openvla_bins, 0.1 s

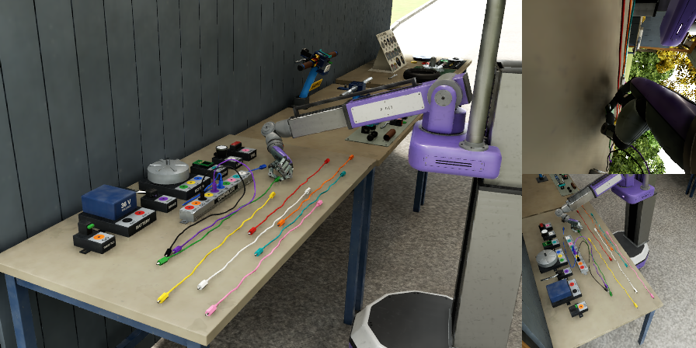R 58 25 2131, -42 81 -41, 86 20 -48, 0, tips 15 37 102, 18 61 105, 7 32 69, -7 29 63, -17 31 56. Base. Camera 805, 1 -93 -37

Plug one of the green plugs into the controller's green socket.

128 128 128 128 128 128 0 128 129 128 128 127 127 128 128 128 128 128 128 128 128 128 128 128 128
